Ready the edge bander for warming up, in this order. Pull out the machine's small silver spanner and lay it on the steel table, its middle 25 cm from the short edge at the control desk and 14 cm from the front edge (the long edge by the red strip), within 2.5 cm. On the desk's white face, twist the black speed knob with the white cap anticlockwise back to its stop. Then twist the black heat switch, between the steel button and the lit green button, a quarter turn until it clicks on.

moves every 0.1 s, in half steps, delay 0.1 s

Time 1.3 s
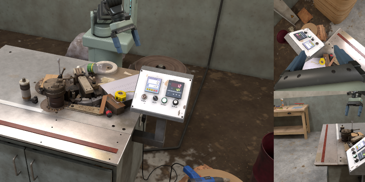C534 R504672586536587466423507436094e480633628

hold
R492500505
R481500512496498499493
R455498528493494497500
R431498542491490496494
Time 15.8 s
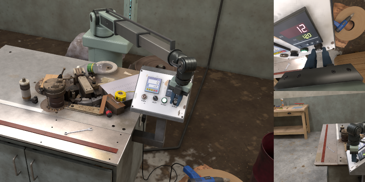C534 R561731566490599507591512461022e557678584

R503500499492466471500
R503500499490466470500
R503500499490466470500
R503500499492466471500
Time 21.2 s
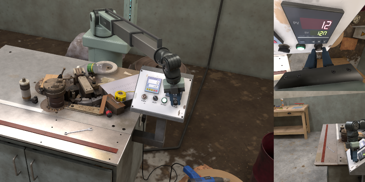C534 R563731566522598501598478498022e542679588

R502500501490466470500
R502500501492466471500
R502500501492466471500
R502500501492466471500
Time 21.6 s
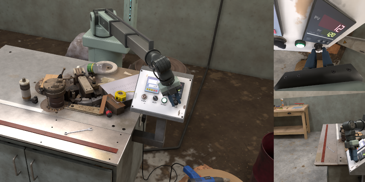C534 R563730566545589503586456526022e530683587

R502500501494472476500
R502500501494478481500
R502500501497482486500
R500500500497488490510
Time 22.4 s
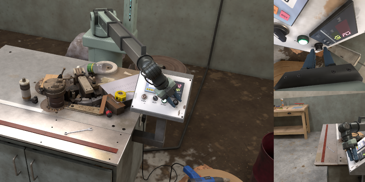C534 R564730566558581510570444545029e523688584

hold
R497488490
R486476482503502499496
R451472488516512497500
R414476502528522493496
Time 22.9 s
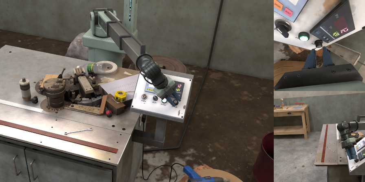C534 R562727564559580510570443543025e522686582

R389486518537526493500
R391496527539526493500
R428512533529518496500
R466526534516510497500
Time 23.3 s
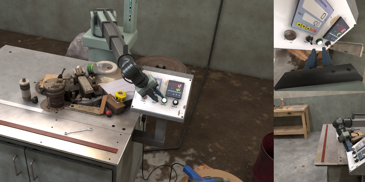C534 R541725568565574519573433514021e501686581

R496528528
R500522517500500500496
R503512510500500500500
R501506503500500500496
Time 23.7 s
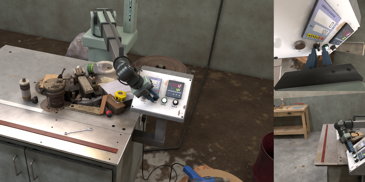C534 R539730573566572520572432510021e496691585

R500500500500500500496
hold
R500498500500500500496
R500500500
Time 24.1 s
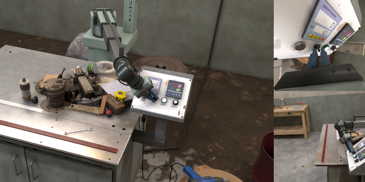C534 R539730573566572520572432509010e497692586

R502498501500500500497
hold
hold
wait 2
R502498501502508505500
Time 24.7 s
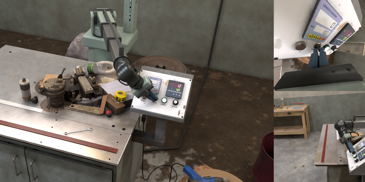C534 R539730573565573520573432510009e497692586

R502500501504516512500
R500500500507526522500
R500500500509532527500
R500500500508534529500
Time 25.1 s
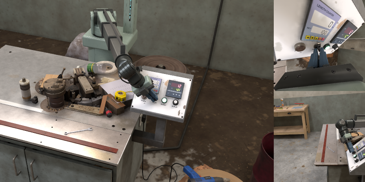C534 R538730573561578516579439500009e499689588

R500500500508534529500
R500500500508536529500
R500500500508536529500
R500500500509534527500
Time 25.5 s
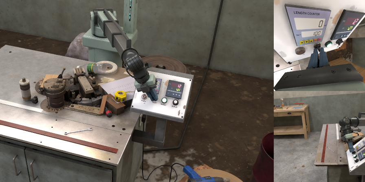C534 R538730573545589507588458477009e506684593

R500500500508536529500
R502500501508536529500
R502500501508536529500
R502500501508536529500
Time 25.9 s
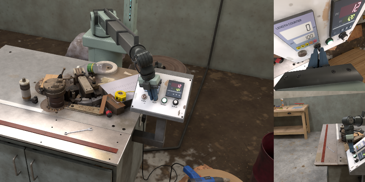C534 R537730573526596504586478454009e516680595

R502500501508534529500
R502500501507534526500
R502500501507536528500
R502500501507536528500
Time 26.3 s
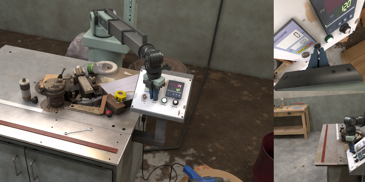C534 R537730574506600506574499433009e526678593

R502500501508534529500
R502500501506530524500
R504500501504524518500
R504500500501518513500
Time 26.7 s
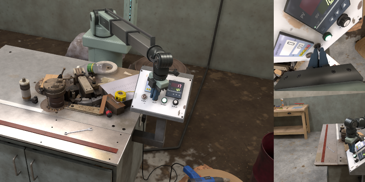C534 R536730574488599512555517418009e535678590

R504500500502512507500
R504500500500506504500
hold
hold
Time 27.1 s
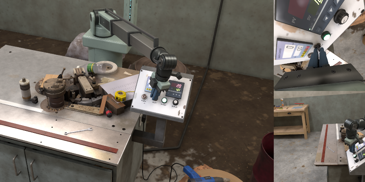C534 R536729574482597515546522414009e538679588

R500500500500500500500
hold
hold
hold
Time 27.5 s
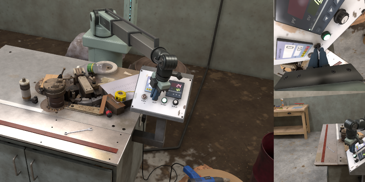C534 R536729574481597515546523414008e539679588

R500500500500500500512
hold
hold
hold
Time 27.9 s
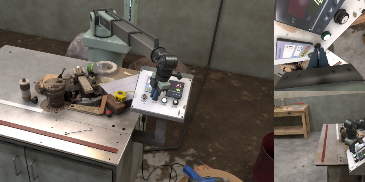C534 R536729574481597515546523414011e539679588

hold
R500492494499502497500
R499482485499502497513
R496458471
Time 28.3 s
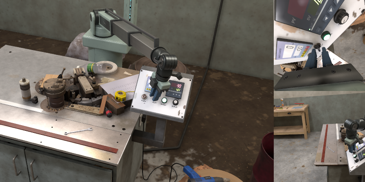C534 R536729574482597515546522414020e538678588

R493436463500500500524
R490418460498500499500
R491418462494498498518
R492432471
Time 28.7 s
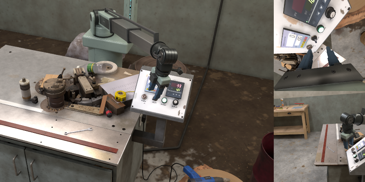C534 R535717567482597515545521413051e537667581

R494458481496500499500
R497480490
hold
hold
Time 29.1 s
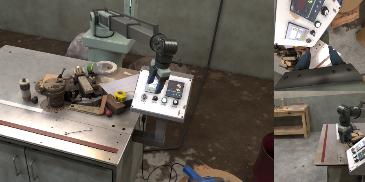C534 R534707562484598512546518413060e536657578

hold
R500500500
hold
hold
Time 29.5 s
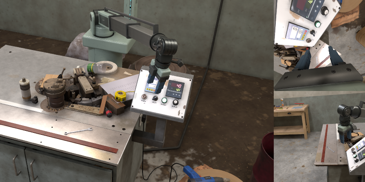C534 R534707562483598512546518413060e536657578

hold
hold
hold
hold
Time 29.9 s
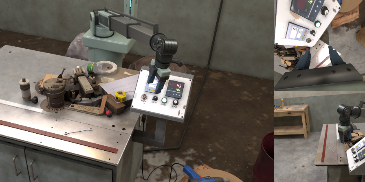C534 R534707562483598512546518413060e536657578

hold
hold
hold
hold
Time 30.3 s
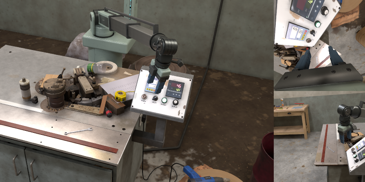C534 R534707562483598512546518413060e536657578

hold
hold
hold
hold
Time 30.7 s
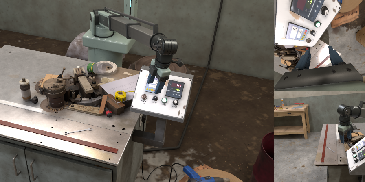C534 R534707562483598512546518413060e536657578

done
